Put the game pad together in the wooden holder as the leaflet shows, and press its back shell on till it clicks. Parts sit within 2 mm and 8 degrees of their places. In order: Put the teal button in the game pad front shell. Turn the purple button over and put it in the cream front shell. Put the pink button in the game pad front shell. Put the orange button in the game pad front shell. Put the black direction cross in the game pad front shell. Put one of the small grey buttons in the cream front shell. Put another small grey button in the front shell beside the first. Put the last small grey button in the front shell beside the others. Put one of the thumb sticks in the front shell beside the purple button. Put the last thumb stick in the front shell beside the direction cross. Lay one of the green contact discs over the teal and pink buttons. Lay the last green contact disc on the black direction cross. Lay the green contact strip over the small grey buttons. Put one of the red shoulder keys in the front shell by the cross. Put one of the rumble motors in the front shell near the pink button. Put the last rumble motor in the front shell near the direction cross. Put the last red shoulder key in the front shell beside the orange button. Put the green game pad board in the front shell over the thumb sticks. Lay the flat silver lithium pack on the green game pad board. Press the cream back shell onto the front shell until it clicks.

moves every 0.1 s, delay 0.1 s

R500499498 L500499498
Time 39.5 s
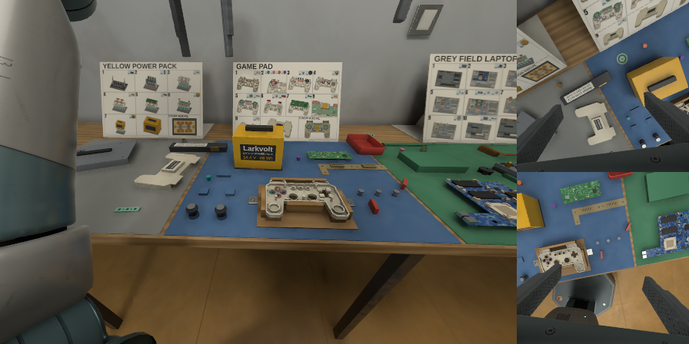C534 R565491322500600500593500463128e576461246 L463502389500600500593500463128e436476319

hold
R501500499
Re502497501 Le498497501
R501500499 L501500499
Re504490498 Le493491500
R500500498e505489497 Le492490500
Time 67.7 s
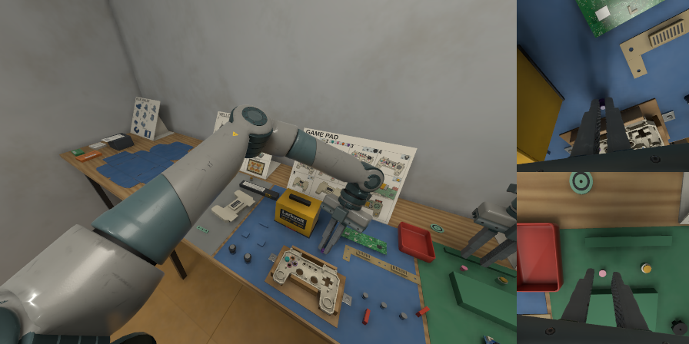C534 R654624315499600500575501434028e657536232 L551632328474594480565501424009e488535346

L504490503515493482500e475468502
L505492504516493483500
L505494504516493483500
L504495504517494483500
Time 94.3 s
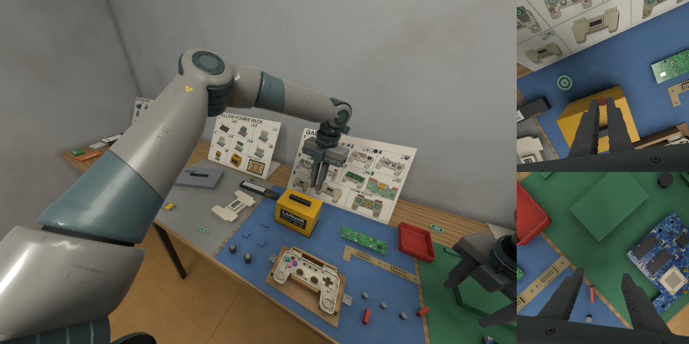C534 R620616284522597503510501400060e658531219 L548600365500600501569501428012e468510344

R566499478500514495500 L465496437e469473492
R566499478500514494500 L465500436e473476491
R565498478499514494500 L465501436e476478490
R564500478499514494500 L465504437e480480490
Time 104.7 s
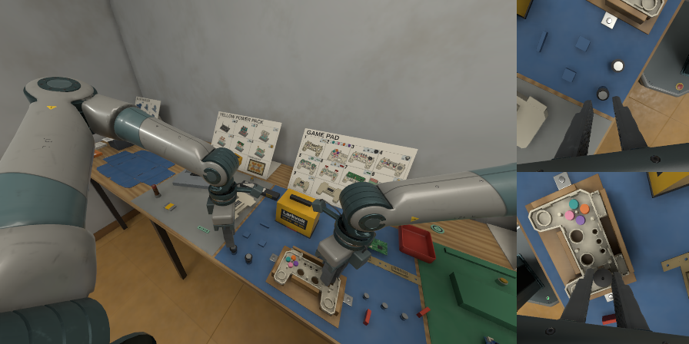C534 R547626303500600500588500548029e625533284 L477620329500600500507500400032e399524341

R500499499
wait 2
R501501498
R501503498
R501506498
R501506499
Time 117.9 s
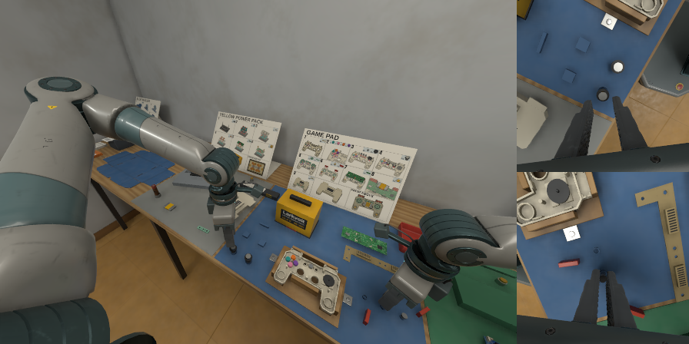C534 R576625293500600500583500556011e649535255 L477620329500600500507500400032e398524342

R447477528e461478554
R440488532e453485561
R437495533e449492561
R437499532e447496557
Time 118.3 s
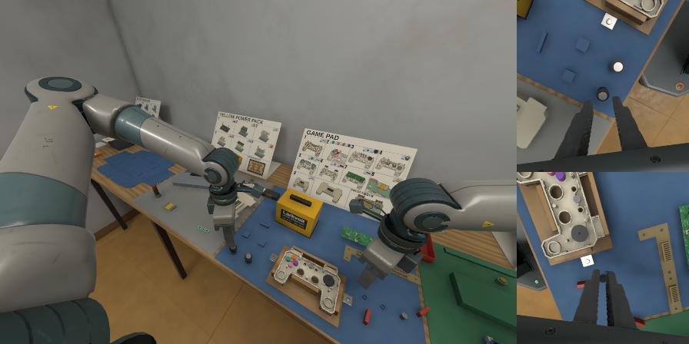C534 R561619301501600500583500556011e634529274 L477620329500600500507500400032e399524342

R439502531
R442506530
R452511524
R467516517
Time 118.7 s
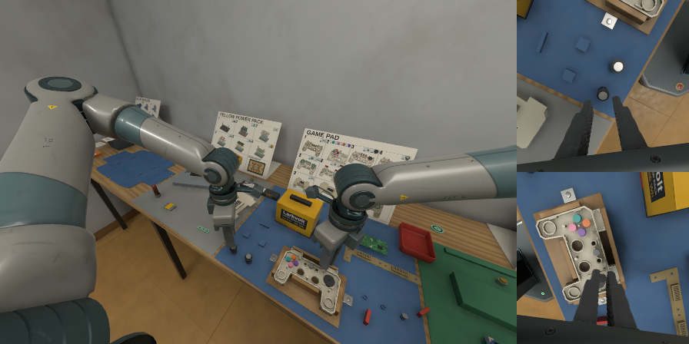C534 R540620312501600499583500556011e616530291 L477620329500600500507500400032e399524341

R483516508
R494513503
R499507500
hold
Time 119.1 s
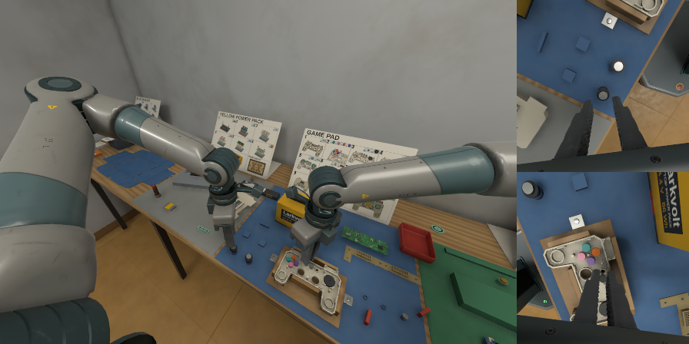C534 R534626316500600499583500556011e612533294 L477620329500600500507500400032e399524341

hold
hold
hold
hold
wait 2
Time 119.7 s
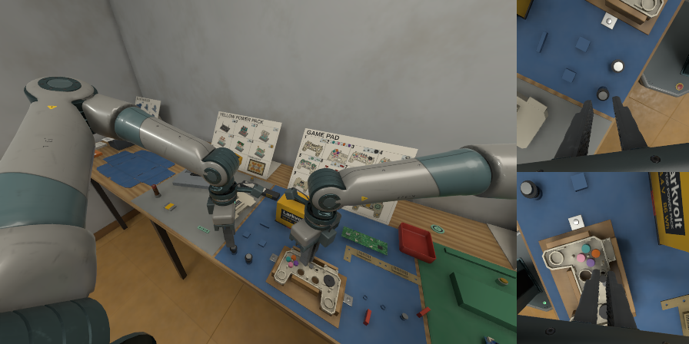C534 R534626316500600500583500556011e612534294 L477620329500600500507500400032e399524341

R501499498
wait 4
R500501499e500499500
R500504499
R500506499
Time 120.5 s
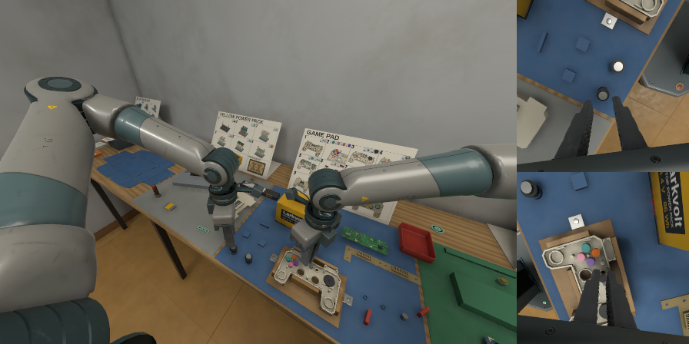C534 R534626315500600500583500556011e612533294 L477620329500600500507500400032e399524341

R501506499
R501505499
R501504499
R500503499
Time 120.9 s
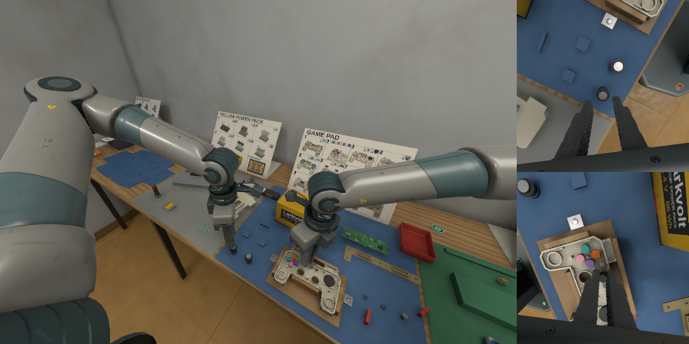C534 R534629316500600500583500556011e612534295 L477620329500600500507500400032e399523341

hold
hold
hold
R501500499500500500504
hold
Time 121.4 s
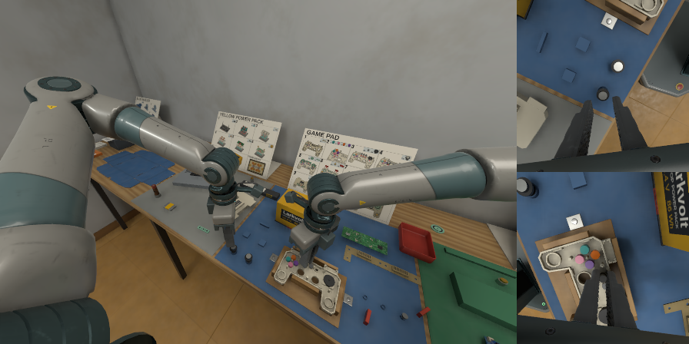C534 R534629316500600500583500556011e611535295 L477620329500600500507500400032e399524341

R501497499
R501491499
R507483495
R518478488
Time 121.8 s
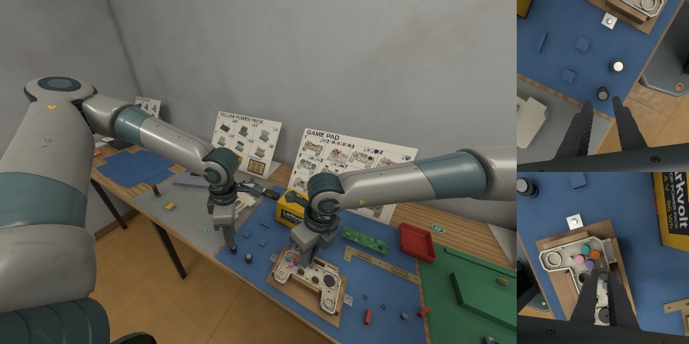C534 R534628316500600500583500556015e612533294 L477620329500600500507500400032e399523341

R533479480501501500505e532486473
R546484474e543489463
R554491469500501500505e550495456
R557496468499501500500e551501452
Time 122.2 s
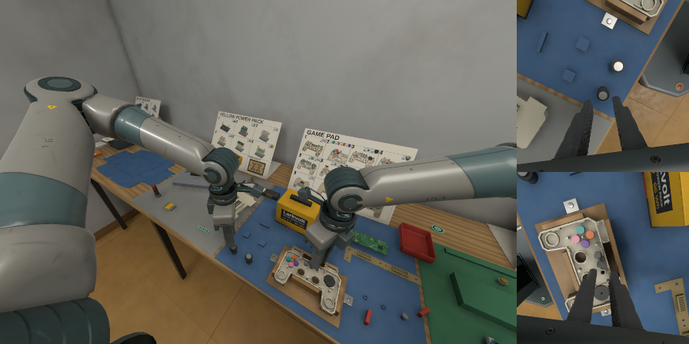C534 R545621310500600501583499556025e625529283 L477620329500600500507500400032e399524341

R558499467499501500503e550504448
R558499467e549505443
R558500467500501500500e546507439
R558500467e543508435
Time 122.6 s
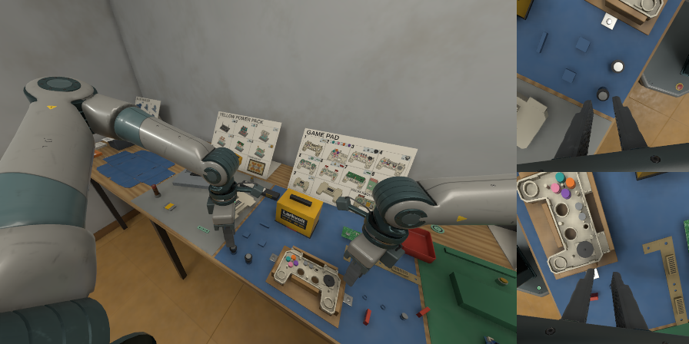C534 R564621299499600500584500555028e642531264 L477620329500600500507500400032e398524341

R556501468500501499500
R552503470499501499500
R541506476
R528508483
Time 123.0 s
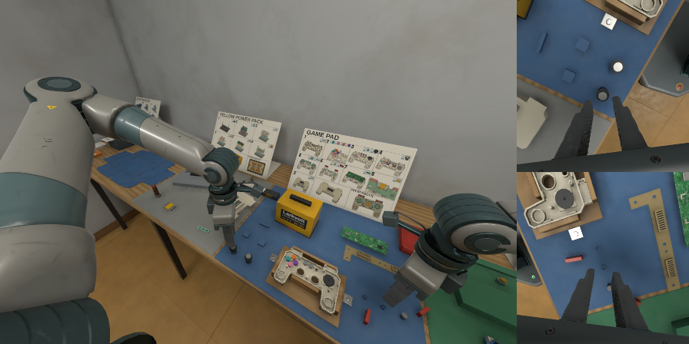C534 R583622289499600501584500554028e654535243 L477620329500600500507500400032e398524342

R516508490
hold
hold
hold
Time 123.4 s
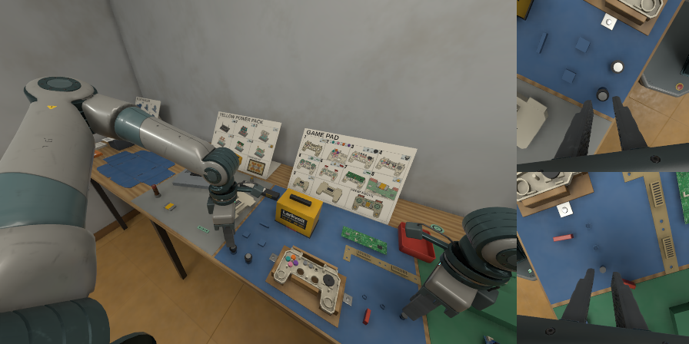C534 R589624286500600500584500554028e656537238 L477620329500600500507500400032e398524342

hold
hold
hold
R499499500
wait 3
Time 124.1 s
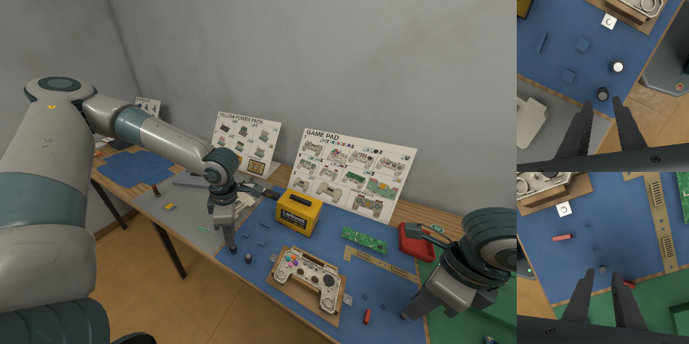C534 R589624286500600500584500554028e656537238 L477620329500600500507500400032e398524342

R499504499
R499509498
R499518498e500510506
R499523498e501511506
R500523499
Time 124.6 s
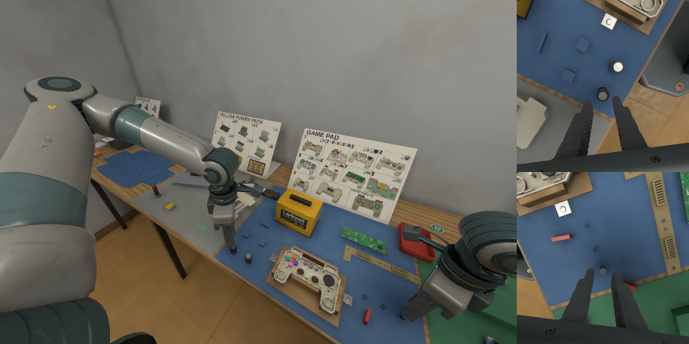C534 R588628286500600500584500554028e656540240 L477620329500600500507500400032e399524342

R500519499501501500488
R500512499
hold
R499502499500500500500
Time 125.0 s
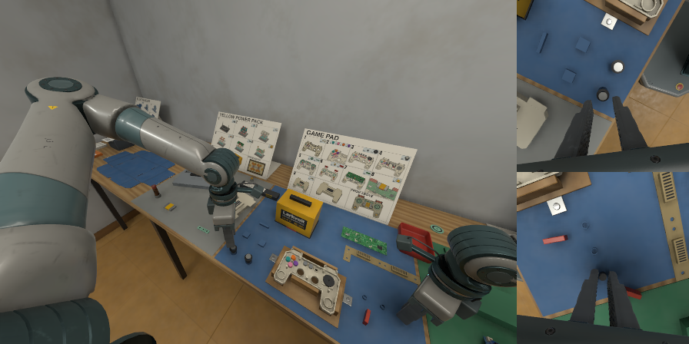C534 R588635285500600500585500553016e656543241 L477621329500600500507500400032e399524342

hold
R499500499500500500494
hold
R500499499
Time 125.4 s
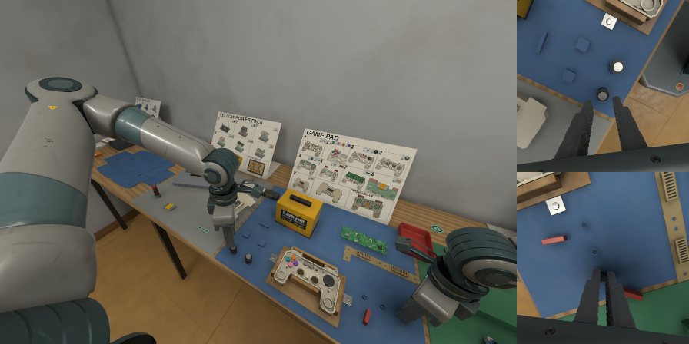C534 R588635285500600500585500553011e656543241 L477621329500600500507500400032e399524342

R500494499
R499486500
R495474502500498500500
R489465505500497500500
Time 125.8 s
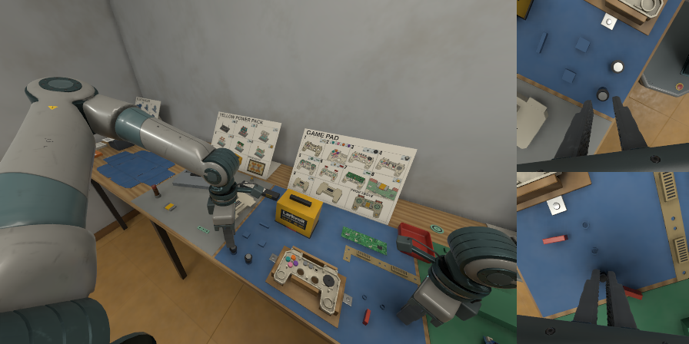C534 R588633286500600500585500553011e656541240 L477621329500600500507500400032e398524342

R476463512500495500500e485473524
R463468520500494500500e476471542
R452478526500494500500e467475557
R446487528499494500500e463483563
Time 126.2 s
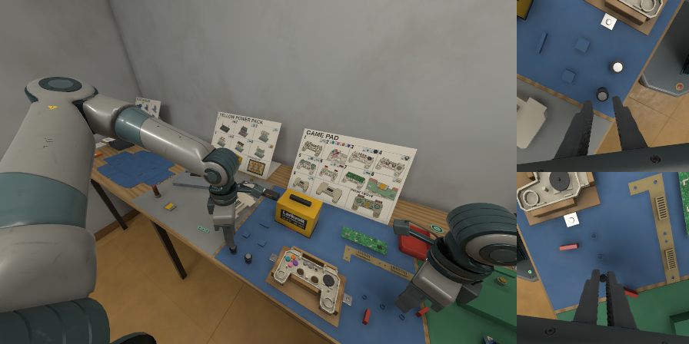C534 R580621290500600500582500558011e650532252 L477620329500600500507500400032e398524342

R444494529500494500500e459488563
R443498529500494500500
R443500529501494501500
R444502529500494501500
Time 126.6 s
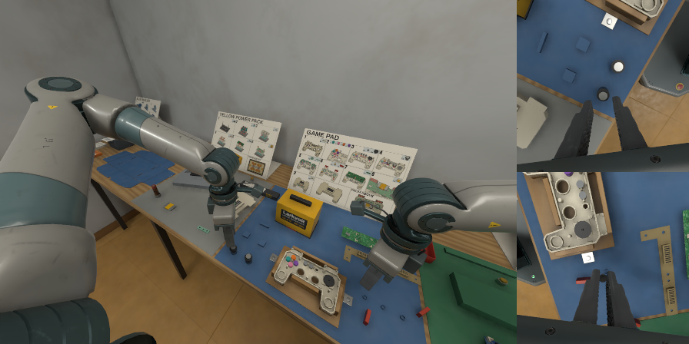C534 R559619301501600500577500564011e635528273 L477620329500600500507500400032e399524342

R448505528500494501500e455503547
R453509525501495500500
R467514517501496500500
R481517509
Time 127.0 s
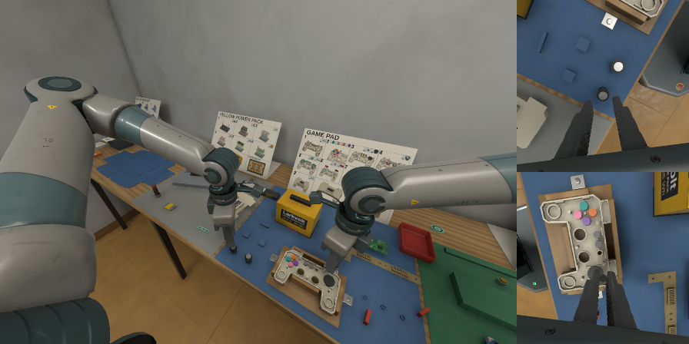C534 R543622310501600500573500569011e620530287 L477620329500600500507500400032e399524341

R493514503
R498509500501499501500
hold
hold
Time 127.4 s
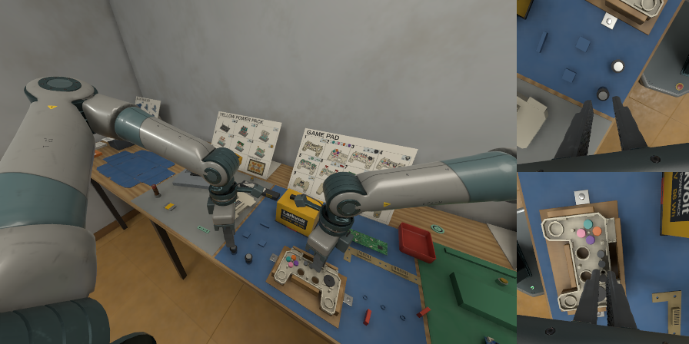C534 R541626311500600500572500570011e618533290 L477620329500600500507500400032e399524341

hold
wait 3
R502499498
hold
hold
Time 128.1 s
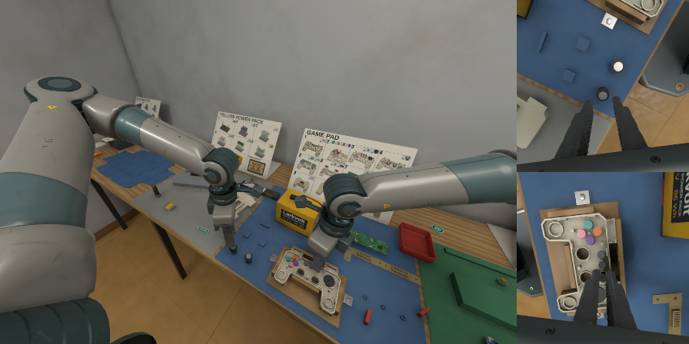C534 R541626311500600500572500570011e619533289 L477620329500600500507500400032e399524341

hold
hold
R500501499
R500503500
R500505499
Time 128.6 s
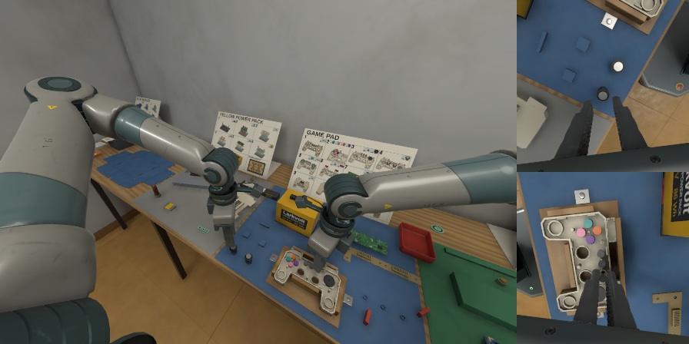C534 R541626311500600500572500570011e619533289 L477620329500600500507500400032e399524341

R501506499
R501506499
R501505499
R500504499
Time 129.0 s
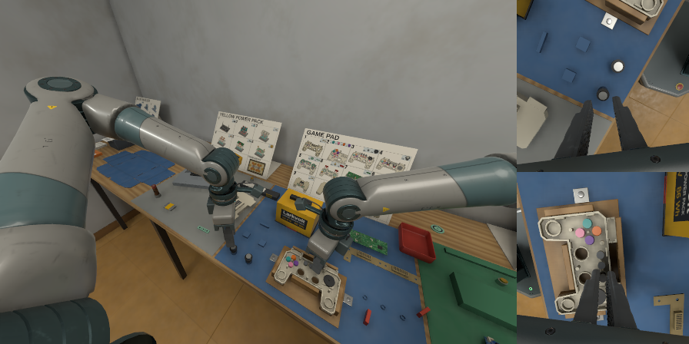C534 R541629311500600500572500570011e619535290 L477620329500600500507500400032e399524341

hold
hold
hold
R501500499500500500504 L502503499
L503509499
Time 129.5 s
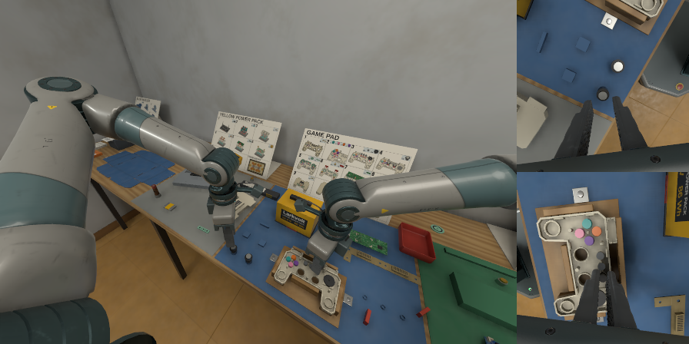C534 R541629311500600500572500570011e619535290 L477621329500600500507500400032e399524342

L504517499
L504523499
L503524499
R500499499 L502520499
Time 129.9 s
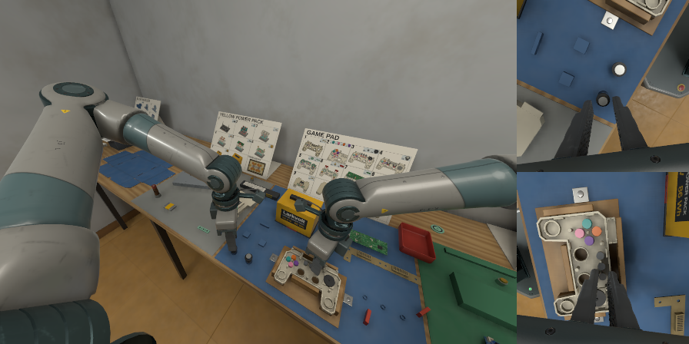C534 R541629311500600500572500570015e619535290 L478627329500600500507500400032e402528344

R501493499 L500513499
R503486497500500500510 L500506499
R514480489e513486485
R528479480500501500523e527486473 L501500498500500500482
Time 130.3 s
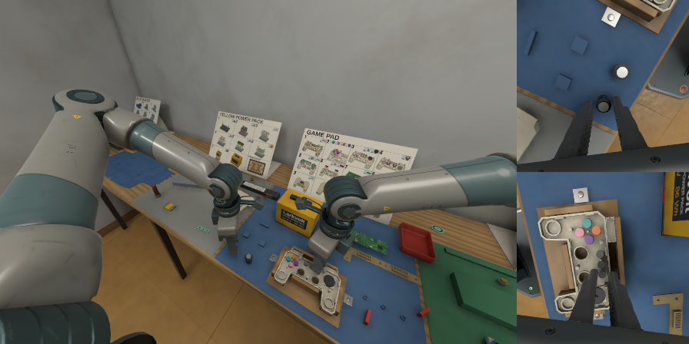C534 R543626310500600500572500570025e620533288 L478631329500600500507500400032e402530345

R543482471e542488459 L501499498
R552486465e548494450
R553490464500501500500e549498446
R548493466e543501448
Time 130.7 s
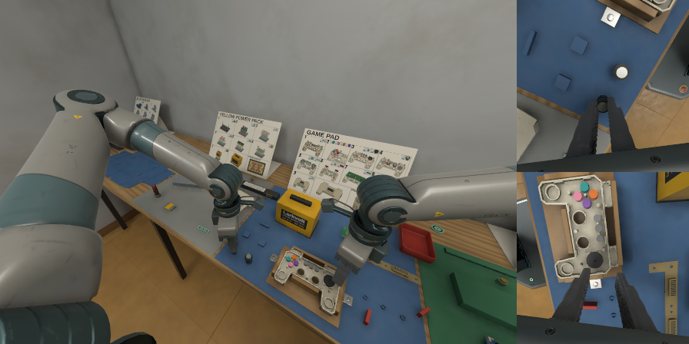C534 R558620300500600501572500569040e635529273 L478631329500600500507500400015e402530345

R537496474e532502459
R526499482499501500500
R514500490
L500499499
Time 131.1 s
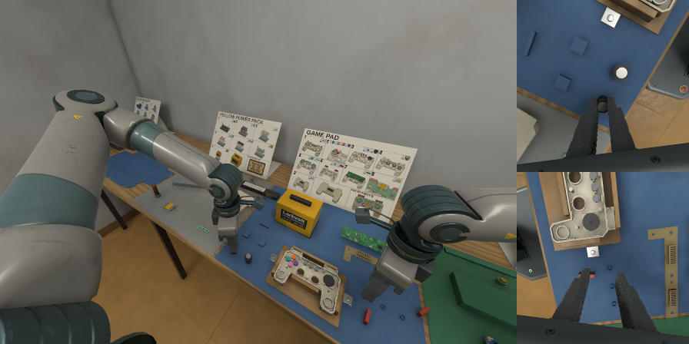C534 R568620294499600500573500568040e644530261 L478631329500600500507500400015e402530346

L500494499
L501486499500501500500
L505474497500504500500
L511465494500508500500
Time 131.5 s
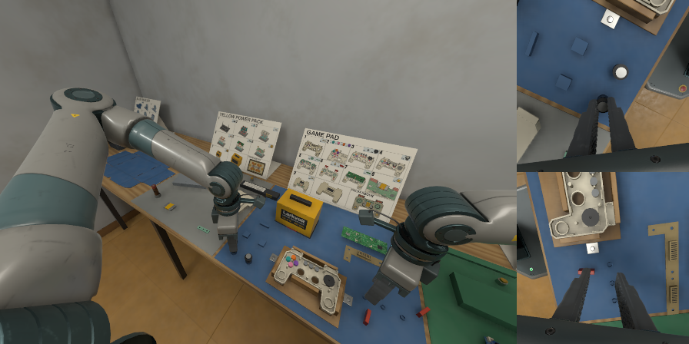C534 R569620293500600500573500568040e644530261 L479627329500600500506500400015e402528345

L525463489500512500500e525471500
L539467484500514500500
L551477479500515500500
L557487476500515500500
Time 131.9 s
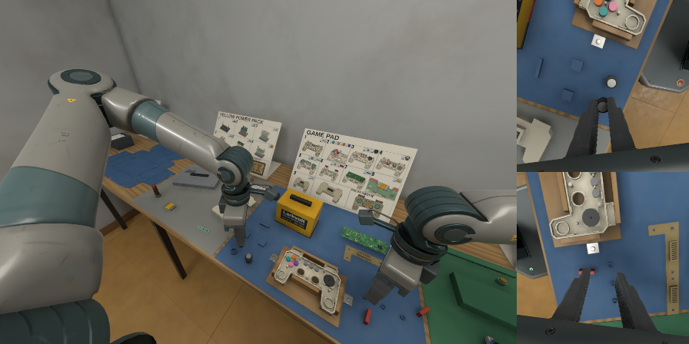C534 R569620293500600500573500568040e644530261 L492616324500600500489500401015e414518346

L560495475500515500500e575488512
L560498476500515500500e576493509
L559500475500515500500e574496505
L559502475500515499500e571500502
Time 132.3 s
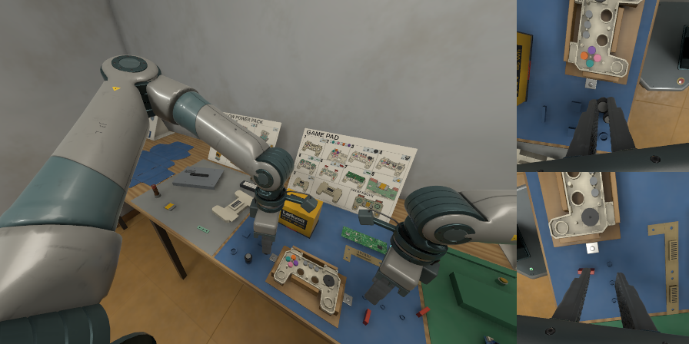C534 R569620293500600500573500568040e644530261 L510615317499600501473500404015e439515349

L556506477500515499500e566504500
L550510480499514499500e558509499
L534514486500510499500e542513500
L520516491500506499500e526514502
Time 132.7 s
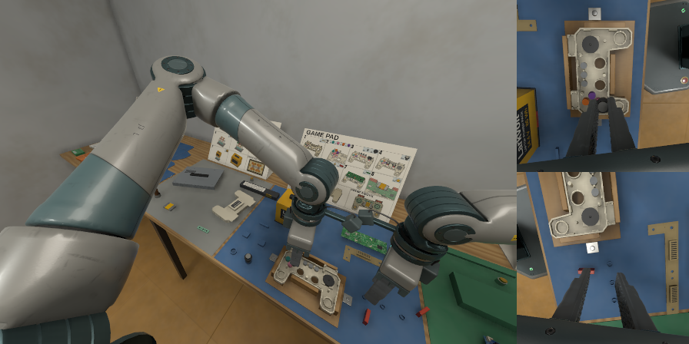C534 R568620293500600500573500568040e643530261 L527618310499600500458500409015e460516349

L507514496500503499500e512512503
L502509498
L499504499
hold
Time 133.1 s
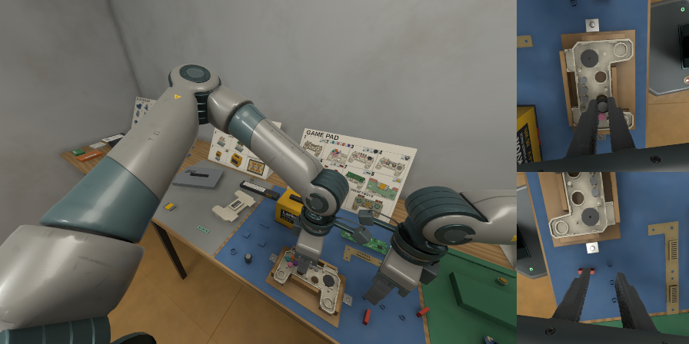C534 R569620293500600500573500568040e644530261 L529622309499600500456500410015e464519349

hold
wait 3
R498499500 L498500500
R497499500
hold
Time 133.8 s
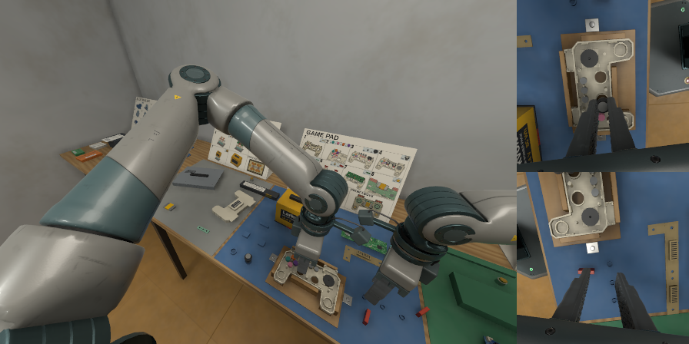C534 R568620293500600500573500568040e643530261 L529622309500600500456500410015e463519349

hold
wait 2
L499500500
L499502501
L499504501
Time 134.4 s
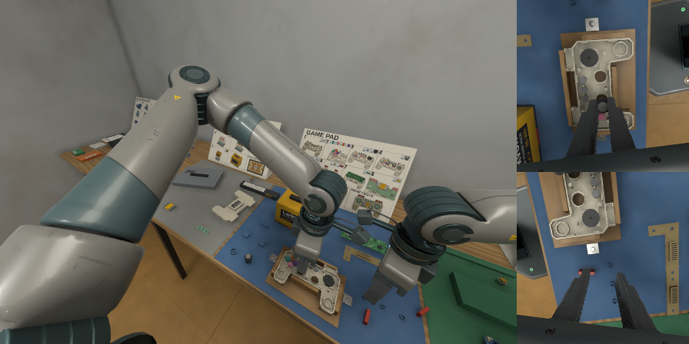C534 R568620293500600500573500568040e643530261 L529623310500600500456500410015e463520349

L499506501
L499506500
L500507499
L500507499
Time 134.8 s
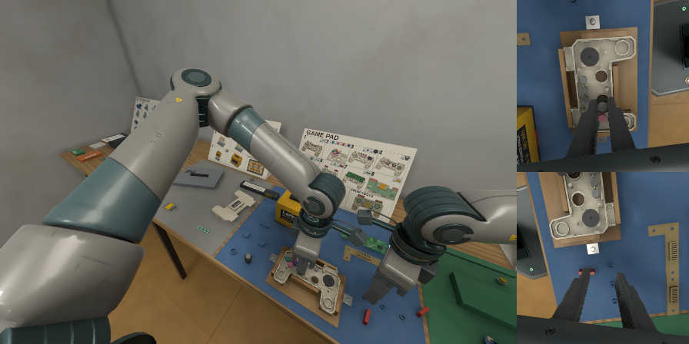C534 R568620293500600500573500568040e643530261 L529625310500600500456500410015e464521350

L499507499
L499506500
L498506499
L499506500
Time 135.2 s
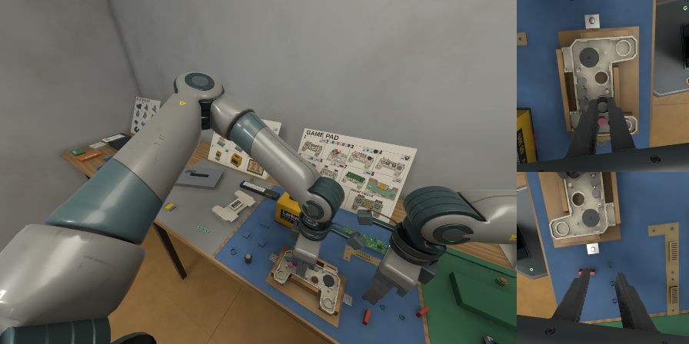C534 R568620293500600500573500568040e643530261 L529628310500600500456500410015e465523350

L499507499
L499505500
L499503499
hold
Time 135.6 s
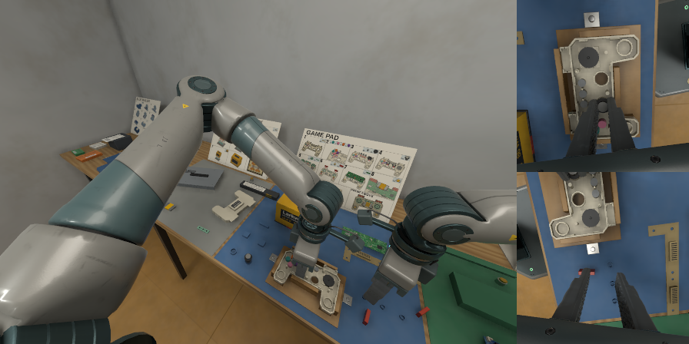C534 R568620293500600500573500568040e643530261 L529630310500600500456500410015e465524351

L499500499
hold
hold
L499499499500500500504
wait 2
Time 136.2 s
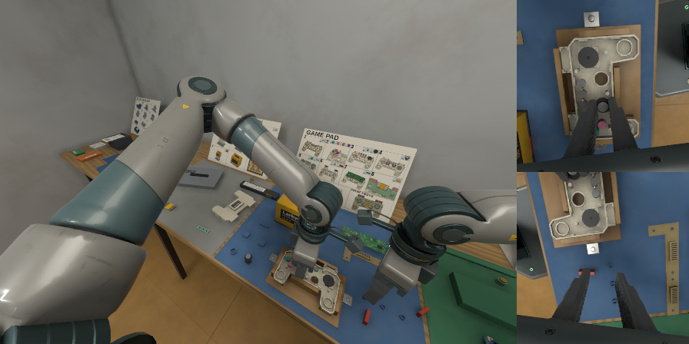C534 R568620293500600500573500568040e643530261 L529630310500600500456500410019e465525351

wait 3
L499496500
L499489500
L500476501500497500500
L500461502500493500500e487475493
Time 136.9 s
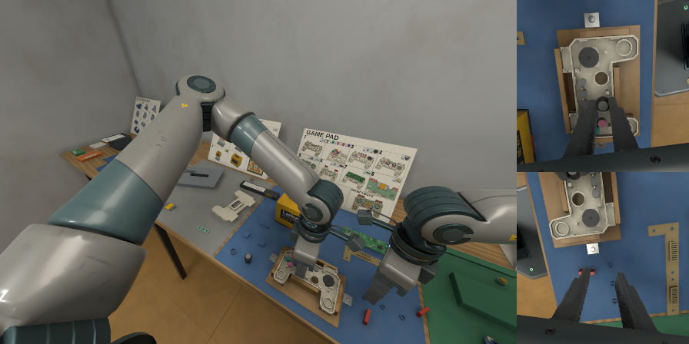C534 R568620293500600500573500568040e643530261 L529627310500600500456500410019e464523350

L500449508500489500508e481468490
L501442516500486500500e476466489
R496499500 L502445530500484500516
R491498502 L504454545500483500500
